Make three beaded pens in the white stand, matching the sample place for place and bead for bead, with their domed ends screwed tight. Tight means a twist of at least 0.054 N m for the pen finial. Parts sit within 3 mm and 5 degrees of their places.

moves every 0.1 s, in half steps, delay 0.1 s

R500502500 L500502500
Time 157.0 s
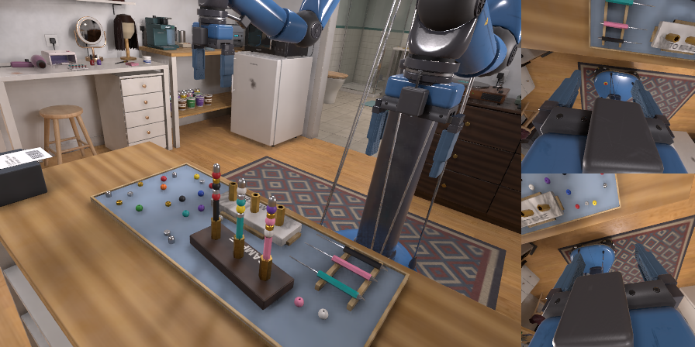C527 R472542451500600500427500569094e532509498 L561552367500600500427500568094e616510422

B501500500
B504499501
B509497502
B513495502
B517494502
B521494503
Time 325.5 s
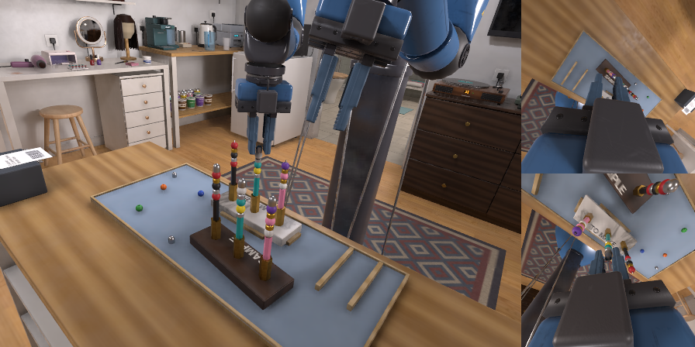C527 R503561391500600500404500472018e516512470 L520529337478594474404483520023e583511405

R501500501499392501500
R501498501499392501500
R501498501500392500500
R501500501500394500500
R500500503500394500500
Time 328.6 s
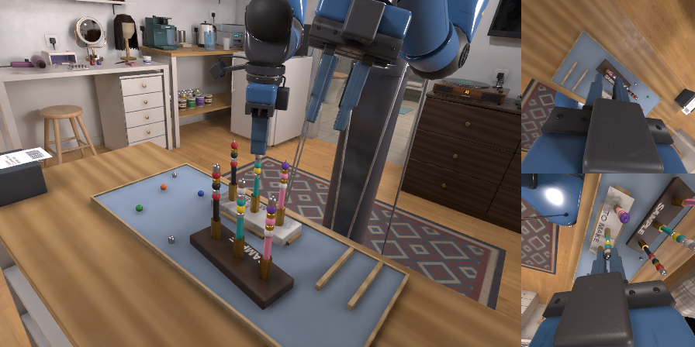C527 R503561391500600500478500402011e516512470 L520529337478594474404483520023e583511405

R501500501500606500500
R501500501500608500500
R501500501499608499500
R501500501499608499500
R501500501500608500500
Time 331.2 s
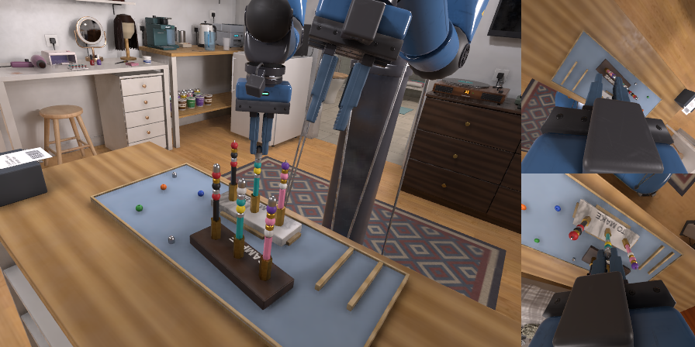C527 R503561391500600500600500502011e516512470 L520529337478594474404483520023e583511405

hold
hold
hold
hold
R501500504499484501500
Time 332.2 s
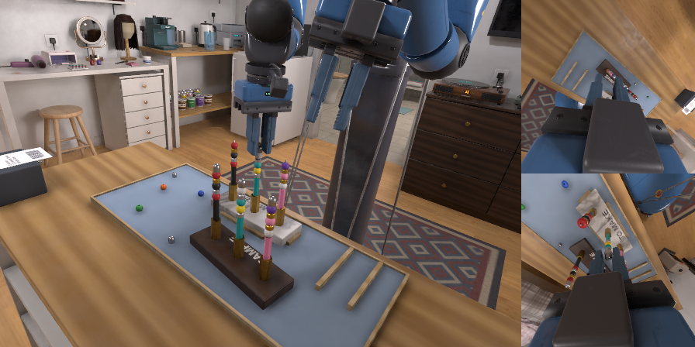C527 R503561391500600500587500550018e516512471 L520529337478594474404483520023e583511405

R501498501500398500500
R501498501500398500500
R501500501500398500500
R500500503500396500500
R500500503500396500500
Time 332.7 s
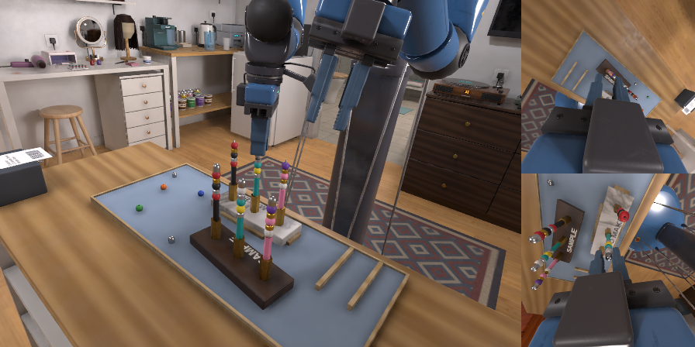C527 R503561391500600500507500600018e516512470 L520529337478594474404483520023e583511405

R501500501500398500500
R503500503500398500500
R503500503500398500500
R501500501500398500500
R501500501499398501500
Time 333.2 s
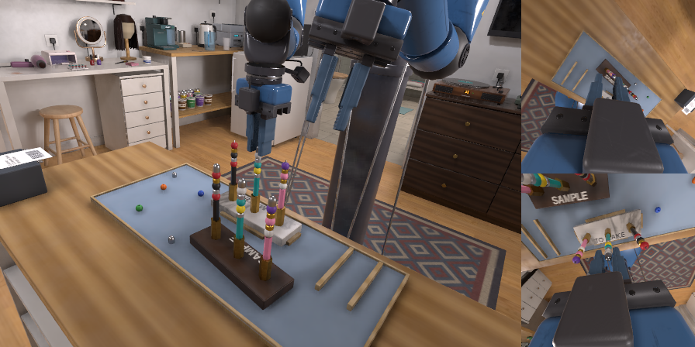C527 R503561391500600500420500560018e516512471 L520529337478594474404483520023e583511405

R501498501499396501500
R501498501501396501500
R501500501501398501500
R501500501500398500500
R501500501500398500500
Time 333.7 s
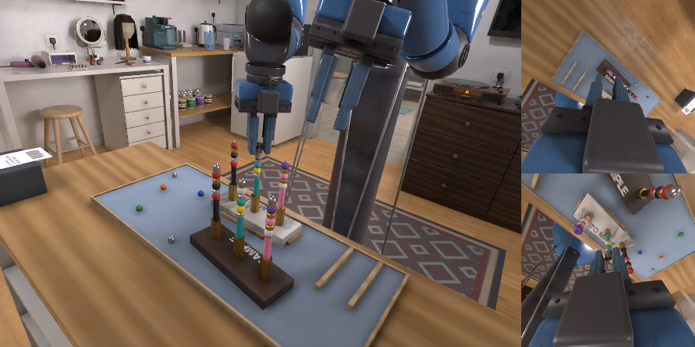C527 R503561391500600500406500467018e516512470 L520529337478594474404483520023e583511405

R500500503500398500500
R500500503500396500500
R501500501500396500500
R501500501500398500500
R503498503499398501500
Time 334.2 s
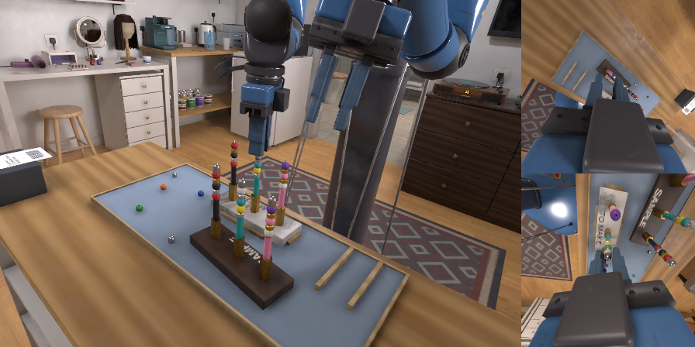C527 R503561391500600500476500403018e516512470 L520529337478594474404483520023e583511405

R503498503499398501500
R501500501500398500500
R501500501500404500500
R501500501500416500500
R501500501500442500500
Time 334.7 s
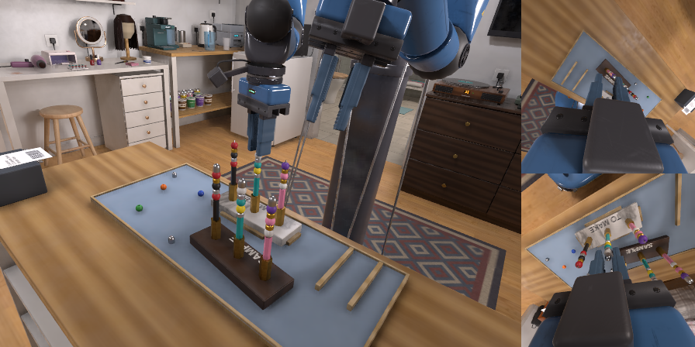C527 R503561391500600500566500425018e516512470 L520529337478594474404483520023e583511405

R501500501500474500500
hold
hold
R500500503500500500490
hold
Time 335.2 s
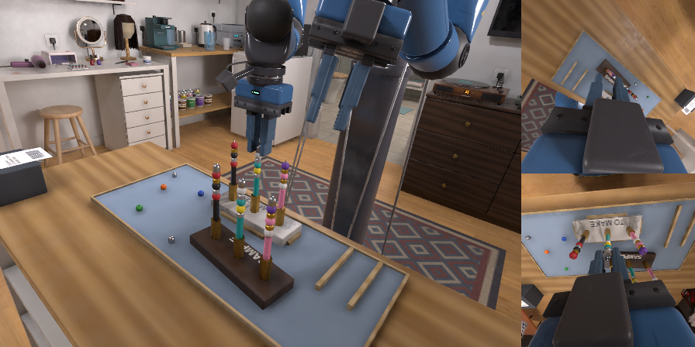C527 R503561391500600500583500445018e516512470 L520529337478594474404483520023e583511405

hold
hold
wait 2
R501498501500518500500
R501498501500546500500
R501500501500572500500
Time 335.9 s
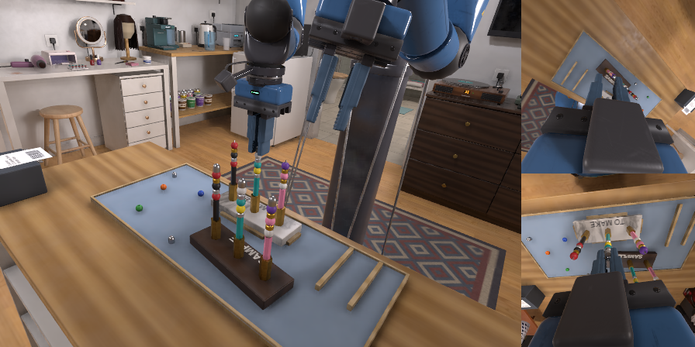C527 R503561391500600500580500440011e516512470 L520529337478594474404483520023e583511405

R501500501500592500500
R501500501500600500500
R501500501499602501500
R501500501499602501500
R501500501500602500500
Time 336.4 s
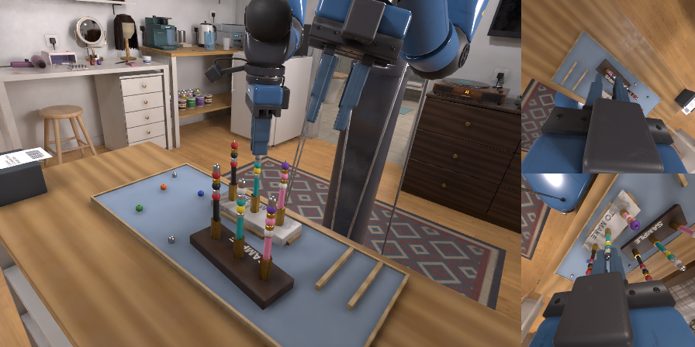C527 R503561391500600500509500400011e516512470 L520529337478594474404483520023e583511405

R501500501500604500500
R501500501500604500500
R501500501500602500500
R501500501500602500500
R501498501499604499500
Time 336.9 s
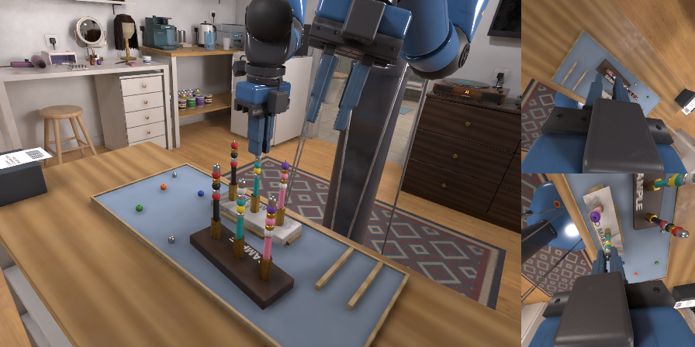C527 R503561391500600500422500438011e516512470 L520529337478594474404483520023e583511405

R501498501499602499500
R501500501500602500500
R501500501500604500500
R501500501500604500500
R501500501500602500500
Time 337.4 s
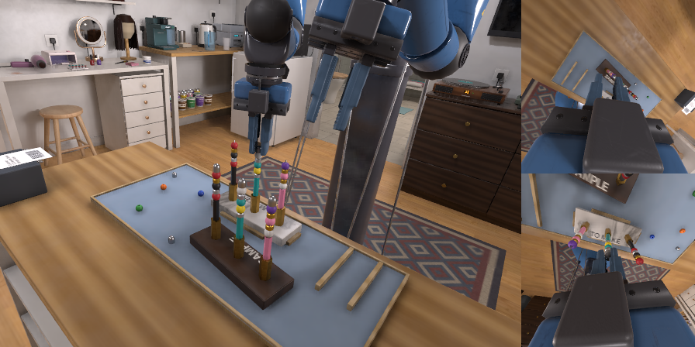C527 R503561391500600500405500531011e516512470 L520529337478594474404483520023e583511405

R501500501500602500500
R501498501500604500500
R501498501500604500500
R501500501499602501500
R501500501499602501500
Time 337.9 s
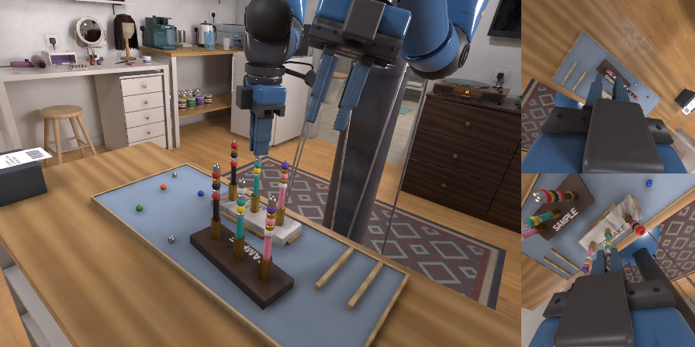C527 R503561391500600500474500596012e516512470 L520529337478594474404483520023e583511405

R503500503500604500500
R501500501500604500500
R501500501500602500500
R501500501500602500500
R501500501500604500500
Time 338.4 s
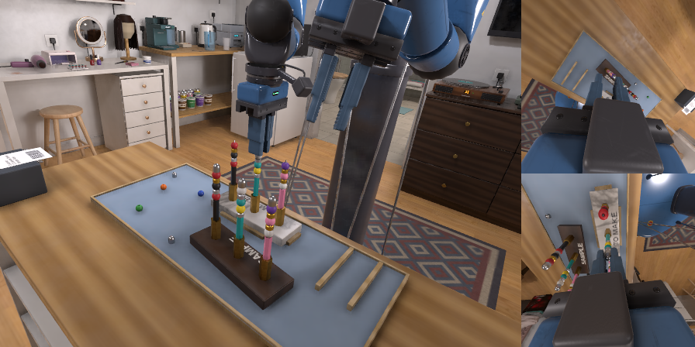C527 R503561391500600500565500576012e516512470 L520529337478594474404483520023e583511405

R501500501499596501500
R501500501499584501500
R501500501500560500500
R501500501500526500500
hold
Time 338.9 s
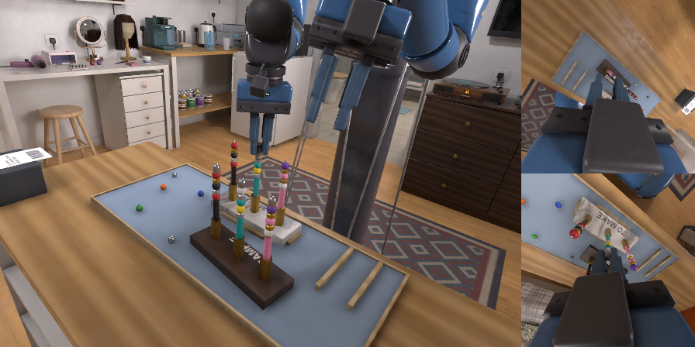C527 R503561391500600500600500504012e516512470 L520529337478594474404483520023e583511405

hold
R501500501500472500500
R501500501500442500500
R501500501500432500500
R500500503500438500500
